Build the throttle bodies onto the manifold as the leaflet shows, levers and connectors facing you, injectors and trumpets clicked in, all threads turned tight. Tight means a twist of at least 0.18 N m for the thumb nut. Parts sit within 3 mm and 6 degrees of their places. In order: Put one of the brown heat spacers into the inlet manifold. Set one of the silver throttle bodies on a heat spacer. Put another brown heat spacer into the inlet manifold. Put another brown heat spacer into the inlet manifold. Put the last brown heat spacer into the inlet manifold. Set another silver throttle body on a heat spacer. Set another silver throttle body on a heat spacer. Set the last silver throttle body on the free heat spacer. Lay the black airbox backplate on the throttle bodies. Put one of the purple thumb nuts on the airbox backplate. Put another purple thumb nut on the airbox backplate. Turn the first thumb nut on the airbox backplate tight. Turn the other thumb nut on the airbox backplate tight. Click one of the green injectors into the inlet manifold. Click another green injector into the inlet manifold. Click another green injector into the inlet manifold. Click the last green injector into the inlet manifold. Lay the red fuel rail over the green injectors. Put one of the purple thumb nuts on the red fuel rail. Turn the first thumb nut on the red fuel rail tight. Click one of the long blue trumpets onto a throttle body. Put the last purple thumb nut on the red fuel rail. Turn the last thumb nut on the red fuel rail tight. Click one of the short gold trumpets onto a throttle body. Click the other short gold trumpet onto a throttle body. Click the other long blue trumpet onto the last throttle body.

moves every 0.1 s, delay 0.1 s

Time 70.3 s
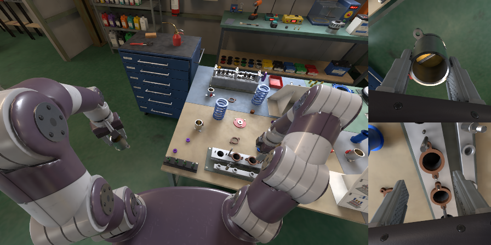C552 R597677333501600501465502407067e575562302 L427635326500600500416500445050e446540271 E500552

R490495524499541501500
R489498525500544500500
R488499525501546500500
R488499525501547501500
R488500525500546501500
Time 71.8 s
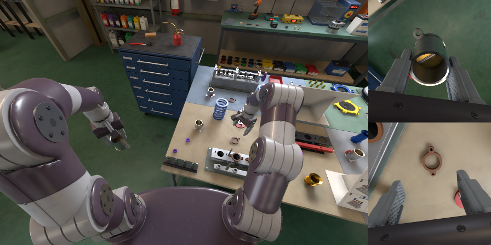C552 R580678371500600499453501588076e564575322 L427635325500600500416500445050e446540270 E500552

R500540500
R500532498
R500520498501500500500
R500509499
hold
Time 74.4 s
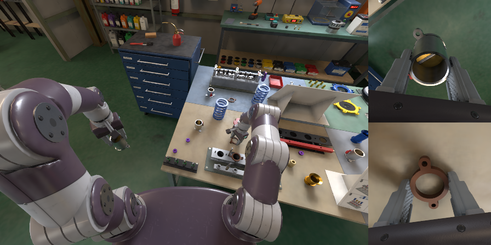C552 R584714373500600500459500591052e570604331 L427635325500600500416500445050e446540270 E500552

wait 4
R500489499
R500477499
R500460500
R499447500
R500440499
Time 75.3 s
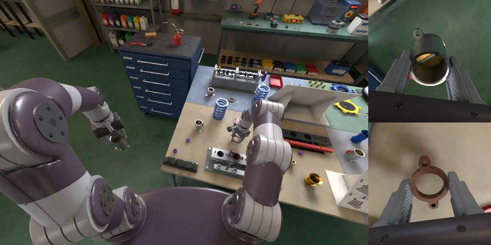C552 R584705373500600501459500591052e569596329 L427635325500600500416500445050e446540270 E500552

R501441498
R505448493499502501500
R510456486499506500500
R519467475499510500500
R526477465499514500500
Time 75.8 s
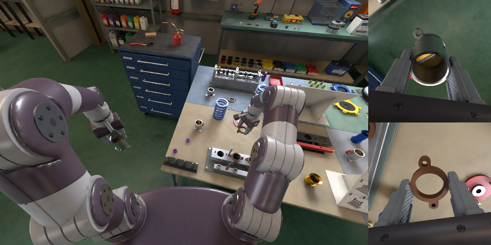C552 R586677370500600501462499593052e568575320 L427635325500600500416500445050e446540270 E500552

R532485457500517500500
R536489453499519500500
R537491452499519500500
R537492451499520500500
R537492452499520500500
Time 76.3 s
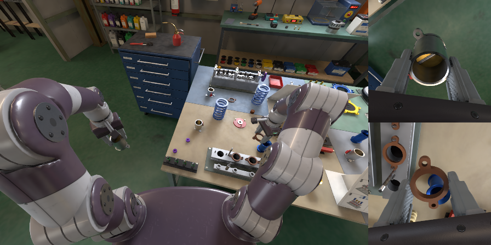C552 R605669347500600501495499600052e577563304 L427635325500600500416500445050e445540271 E500552

R536494453499519499500
R529503460499516499500
R522513468499512499500
R514526480499507500500
R507537490499504500500
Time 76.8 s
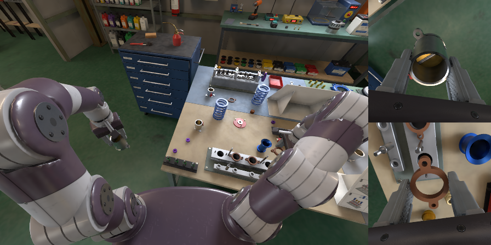C552 R619670328500600501522499598052e584562296 L427635326500600500416500445050e445540271 E500552

R502543496
R500541498
R499531499
R499520499
R499509499
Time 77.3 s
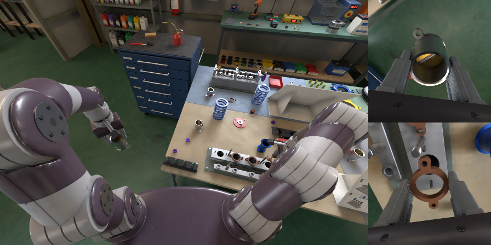C552 R621689325499600499525501597052e592575300 L427635325500600500416500445050e445540271 E500552

R499502499
hold
hold
R496503499
R493508499501500500500
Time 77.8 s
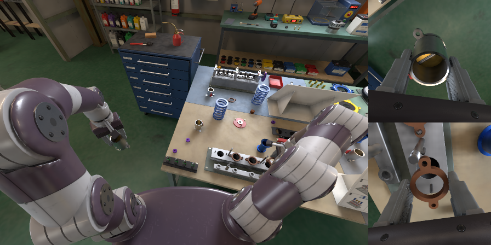C552 R621692325500600500525500597052e593577301 L427635325500600500416500445050e445540271 E500552

R494509499
R497508499e504504505 Le500501500
R499509499
R500511499
R500512499
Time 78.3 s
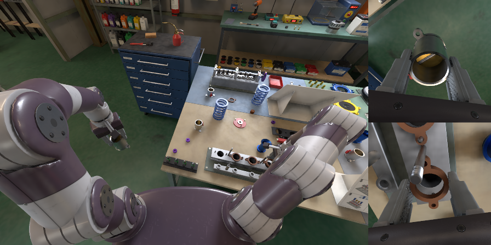C552 R619698325499600500525500597052e594579303 L427635326500600500416500445050e445540271 E500552

R499512499
R499508499
hold
hold
R499500499500500499514
hold
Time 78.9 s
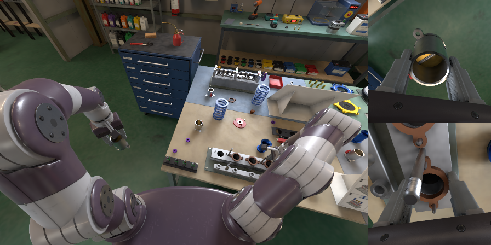C552 R620702326500600501525500597052e596583304 L427635326500600500416500445050e446540271 E500552

hold
hold
R500498499
hold
hold
hold
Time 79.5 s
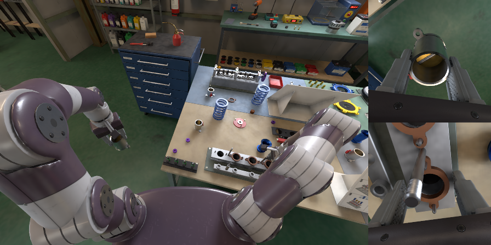C552 R620702325500600500525500597066e596583304 L427635325500600500416500445050e445540271 E500552

R499489500
R499477500
R500461500
R499451499500499500500
R493449499500497501500
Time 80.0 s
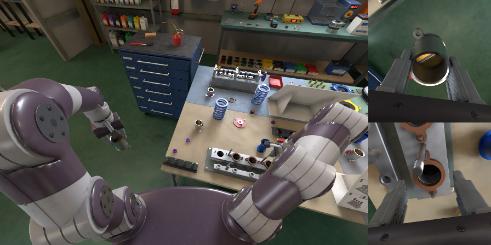C552 R619691326501600501525499597066e593576302 L427635325500600500416500445050e445540271 E500552

R484454500500494501500
R469464500500488500500
R456475500499483500500
R447484500499480501500
R443488501499478501500
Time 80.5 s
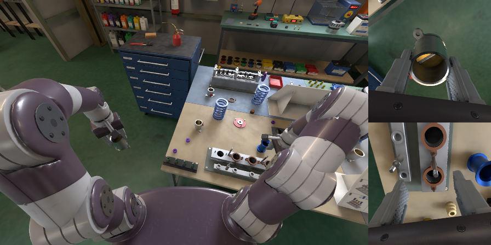C552 R605672326501600501506499600066e579559296 L427635326500600500416500445050e445540271 E500552

R442490501500477501500
R440490500500477501500
R442490499500478501500
R448491500499480501500
R461494500499485502500
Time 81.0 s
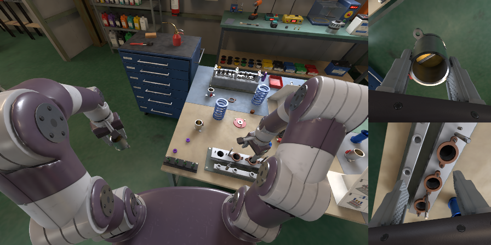C552 R575667327502600500466500594066e561551293 L427635326500600500416500445050e446540271 E500552

R476496500500491502500
R489498499500495502500
R496499499500498501500
hold
hold
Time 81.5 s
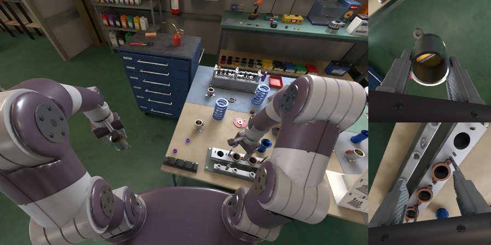C552 R566665327500600500455500589066e555549292 L427635326500600500416500445050e446540271 E500552

B500501500
B498507500
B496516501
B496519502
B497513502
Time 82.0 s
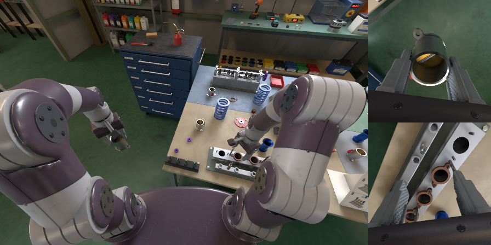C552 R565666326500600500455500589066e555549292 L427635325499600500416499445050e445540271 E500552

B499508500
B500511500
B500520500
B500530500
B499539499
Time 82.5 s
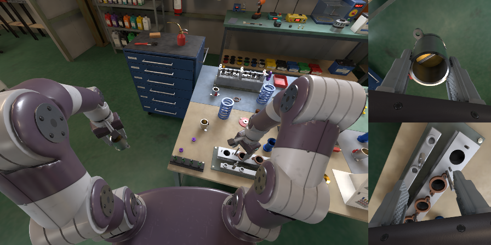C552 R565666327499600500455500589066e554549292 L426635325499600500416499445050e444540270 E500552

B499547499
R499499499 B499555500
B499561500
B499564500
B499567499
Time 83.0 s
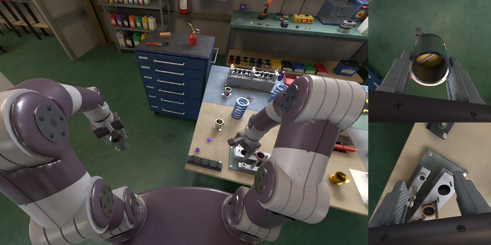C552 R566666327500600500455500589066e555549292 L427635325500600500416500445050e445540271 E500552

B499571499
B499572499
B499572500
B499569500
B499566500
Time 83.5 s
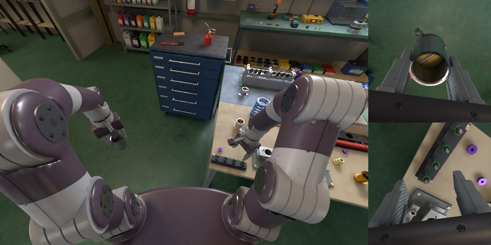C552 R566665327500600500455500589066e556549292 L427636326500600500416500445050e446540271 E500552

B499561499
B499556499
B499549500
B499541500
B499533500
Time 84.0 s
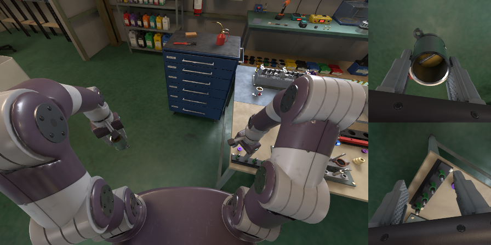C552 R567665327500600500455500589066e558549292 L428636326500600500416500445050e449540271 E500552

B500524500
B500514500
hold
B503501499
B509499498
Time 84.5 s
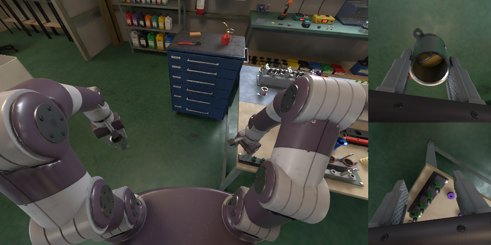C552 R567665327500600500455500589066e556549292 L428636326500600500416500445050e447540271 E500552

B515499497
B521499496
B527499495
B532499494
B536499492
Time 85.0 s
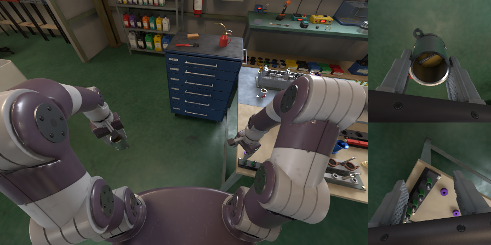C552 R566665327500600500455500589066e555549291 L427635326500600500416500445050e446540270 E500552

B541499491
B546498491
B551498490
B555498489
B560498488
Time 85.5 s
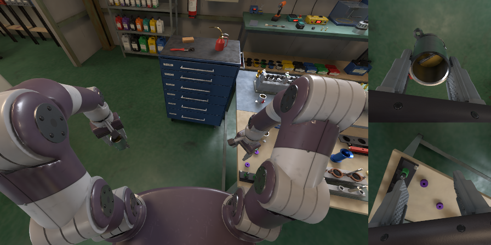C552 R566665327500600500455500589066e555549293 L427635326500600500416500445050e446540271 E500552

B563497487
B566497487
B568497486
B570497486
B572497485
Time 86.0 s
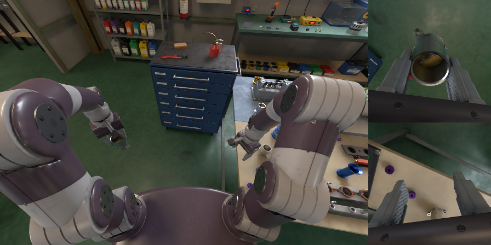C552 R566665327500600500455500589066e555549289 L427635326500600500416500445050e446540267 E500552

B574497485
B575497485
B576497485
B577497484
B576497484
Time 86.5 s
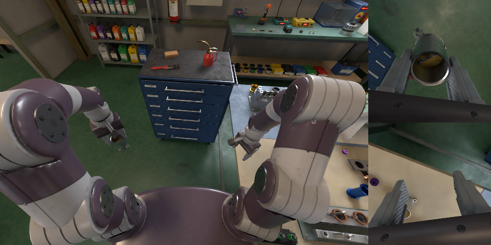C552 R566665327500600500455500589066e555549289 L427635326500600500416500445050e446540267 E500552

B575497485
B573497486
B572497486
B570497486
B568497486
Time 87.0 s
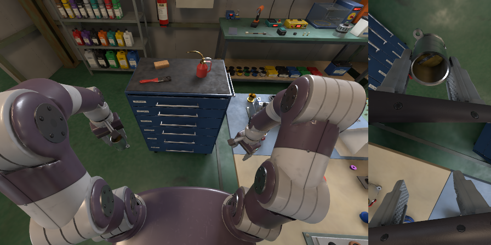C552 R566665327500600500455500589066e555549289 L427635325500600500416500445050e446540267 E500552

B565497487
B561498487
B558498488
B554498489
B550498490
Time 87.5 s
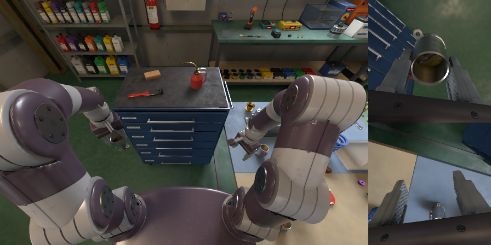C552 R566665327500600500455500589066e555549289 L427635325500600500416500445050e446540267 E500552

B545498491
B541499492
B536499493
B531499494
B525499495
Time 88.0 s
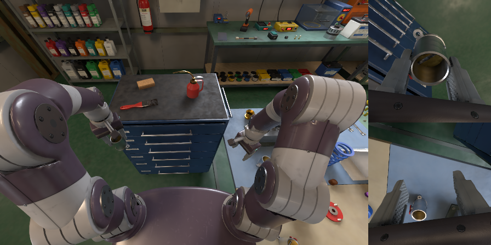C552 R566666326500600500455500589066e555549290 L427636325500600500416500445050e446540268 E500552

B519499496
B513500497
B508500498
hold
hold
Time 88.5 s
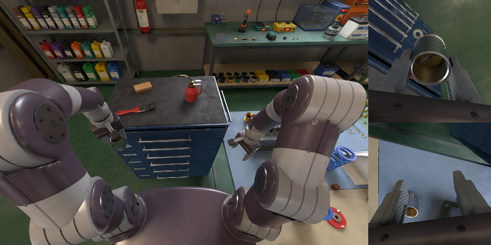C552 R566665326500600500455500589066e555549291 L427635325500600500416500445050e446540270 E500552

hold
R510500498500500500510
R522501498
R538502497
R551503495
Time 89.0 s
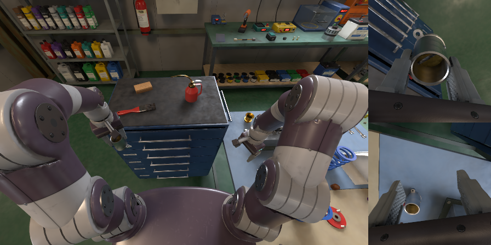C552 R572666326500600500455500589076e558550293 L427636326500600500416500445050e446540271 E500552

R557503494500501500500
R559503494
R559503494
R559503494
R561503494
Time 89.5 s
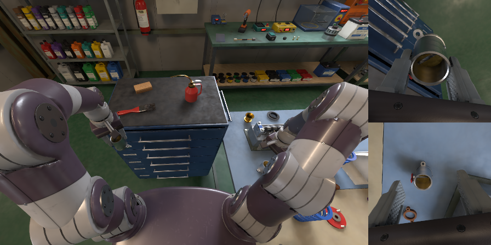C552 R602668324498600500456500590076e573555293 L427635326500600500416500445050e446540271 E500552

R562503493501501498500
R562503493
R561503494
R560504494
R558506494
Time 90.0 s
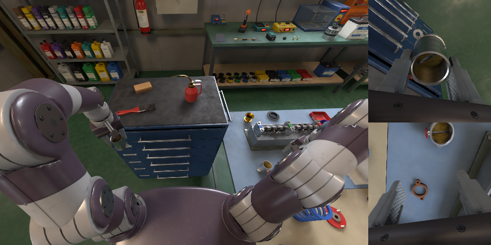C552 R634670321499600500456499590076e591564292 L427635326500600500416500445050e445540271 E500552

R551512495500501499500
R542519497
R528529500
R517537502
R510541503
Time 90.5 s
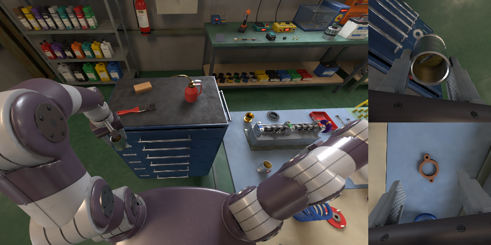C552 R655680320499600500457499590076e606581293 L427635326500600500416500445050e445540271 E500552

R507540503
R505531502
R503519501
R501508500
hold
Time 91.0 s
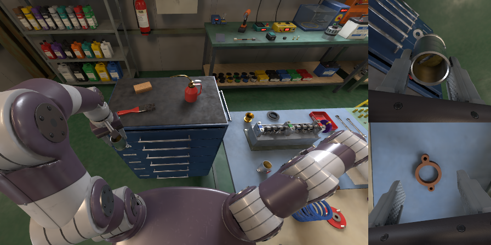C552 R659697322499600500457500590076e611597295 L427635325500600500416500445050e445540271 E500552

hold
hold
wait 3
R498498500
hold
hold
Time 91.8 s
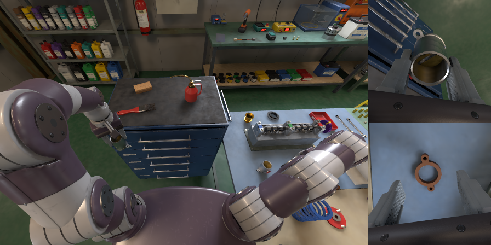C552 R659697322500600500457500590076e611597295 L427635325500600500416500445050e445540271 E500552

hold
R501503499
R503509499
R506518499
R508524500500501499500
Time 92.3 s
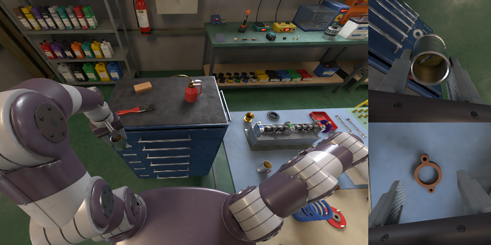C552 R660701322499600500457500590076e612602296 L427635326500600500416500445050e445540271 E500552

R507526499
R505524499
R503520499
R501516499
R499509499
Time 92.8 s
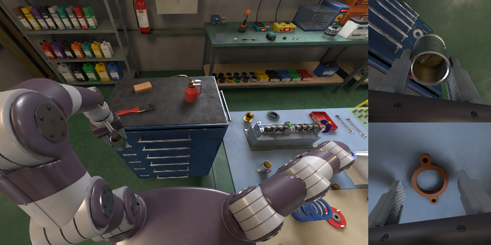C552 R663712322500600500458500591076e614613296 L427635325500600500416500445050e445540271 E500552

hold
hold
R499498499500500500500
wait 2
R500499500500500500460
R500499500500500500460
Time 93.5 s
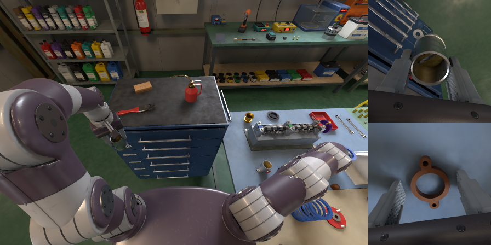C552 R663714322500600500458500591076e614615296 L427635325500600500416500445050e445540271 E500552

R499499499500500500460
R499499499500500500490
R499498499500500500490
R499498499500500500490
hold
R499499499
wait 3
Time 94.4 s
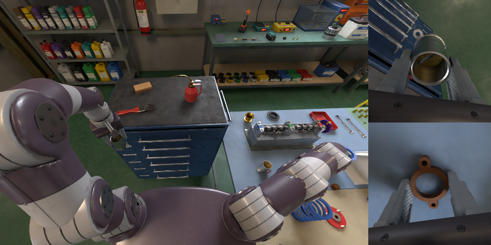C552 R663714322500600499458500591052e614616296 L427635325500600500416500445050e445540271 E500552

R499489499
R499477499
R498462500
R494453500500499500500
R483455500500496500500
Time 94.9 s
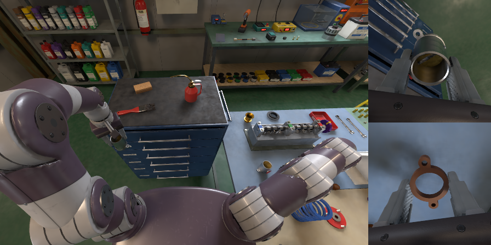C552 R662701322501600500458500591052e612602295 L427635325500600500416500445050e445540271 E500552

R470463500500493501500
R455473501500490501500
R445482502500488501500
R441486501499487501500
R441487501499487501500
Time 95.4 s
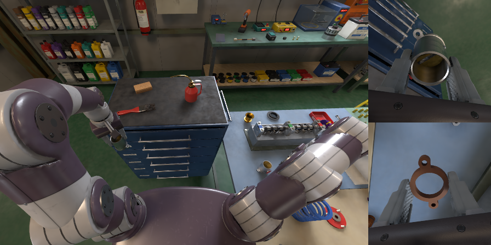C552 R639688323501600500442501581052e600579297 L427635325500600500416500445050e445540271 E500552

R441487502500487501500
R440487502500486502500
R439487501500486502500
R439488501500486501500
R440488502500487501500
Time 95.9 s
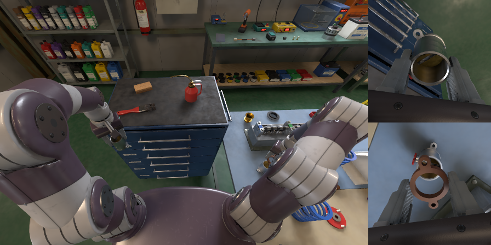C552 R612682324501600500426500567052e587568298 L427635325500600500416500445050e445540271 E500552

R442488502500487501500
R442488501500487501500
R441487501500486501500
R443488501500487502500
R448489502500488502500
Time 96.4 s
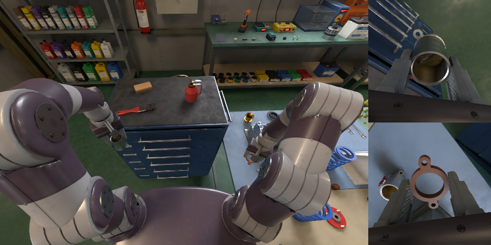C552 R581676325501600500412501547052e568558298 L427635325500600500416500445050e446540271 E500552

R461492501500491501500
R475495500500494501500
R489498500
R497499500
hold
